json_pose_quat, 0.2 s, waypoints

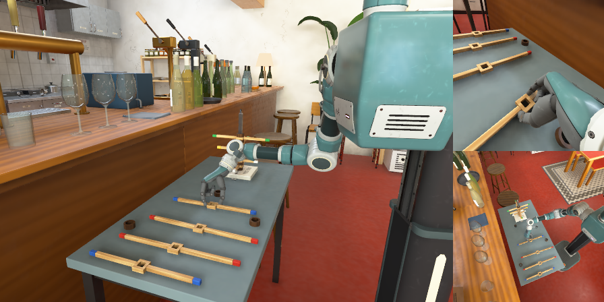R 435 -328 748, -10 41 -91, 95 30 2, 24, tips 15 19 124, 15 74 126, 7 43 74, -10 40 66, -21 39 59. Base. Camera 264 592 1215, 13 -95 -28, -99 -13 1
{"arm": {"position": [0.435, -0.328, 0.748], "rotation": [0.167, -0.577, -0.788, -0.138], "gripper": 0.024, "thumb": [0.015, 0.019, 0.124], "index": [0.015, 0.074, 0.126], "middle": [0.007, 0.043, 0.074], "ring": [-0.010, 0.040, 0.066], "little": [-0.021, 0.039, 0.059]}, "base": [0.000, 0.000, 0.000]}

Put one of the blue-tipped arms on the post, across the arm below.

{"arm": {"position": [0.436, -0.328, 0.744], "rotation": [0.168, -0.579, -0.786, -0.137], "gripper": 0.022, "thumb": [0.014, 0.019, 0.124], "index": [0.015, 0.073, 0.126]}, "base": [-0.001, 0.000, 0.000]}
